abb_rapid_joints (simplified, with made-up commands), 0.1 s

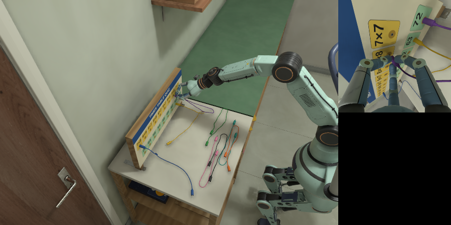R joints 5 29 85 -104 -19 -58, 725 11 184, 76 24 -61, -65 32 -69, 10, tips 0 -16 146, 11 1 144, -12 2 144. Torso joints 193. Base. Camera 259 963 1198, 33 -59 -73, -90 -43 -6
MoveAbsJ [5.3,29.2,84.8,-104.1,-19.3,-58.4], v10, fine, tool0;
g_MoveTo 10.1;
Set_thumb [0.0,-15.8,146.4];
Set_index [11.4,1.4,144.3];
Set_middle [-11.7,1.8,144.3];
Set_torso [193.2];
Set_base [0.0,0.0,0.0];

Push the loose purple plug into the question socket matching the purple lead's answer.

MoveAbsJ [5.2,30.2,83.1,-106.2,-19.5,-56.1], v100, fine, tool0;
g_MoveTo 0.0;
Set_thumb [0.0,-15.6,146.3];
Set_index [-2.7,0.1,137.5];
Set_middle [3.1,0.2,137.4];
Set_base [0.1,0.0,0.0];
